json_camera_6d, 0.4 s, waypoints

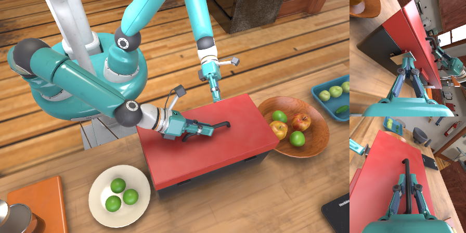R 93 37 681, 91 20 37, 28 39 -88, 12. L 151 -61 826, 13 94 -31, -46 -22 -86, 0. Camera 1669, 0 -56 -83
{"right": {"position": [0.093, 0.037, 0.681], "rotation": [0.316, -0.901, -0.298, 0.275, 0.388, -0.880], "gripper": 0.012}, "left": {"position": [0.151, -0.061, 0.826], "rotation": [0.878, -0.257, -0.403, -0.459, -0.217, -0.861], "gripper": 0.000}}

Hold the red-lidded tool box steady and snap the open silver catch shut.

{"right": {"position": [0.095, 0.026, 0.701], "rotation": [0.306, -0.906, -0.294, 0.324, 0.389, -0.862], "gripper": 0.000}, "left": {"position": [0.148, -0.051, 0.818], "rotation": [0.876, -0.248, -0.413, -0.467, -0.228, -0.854], "gripper": 0.000}}
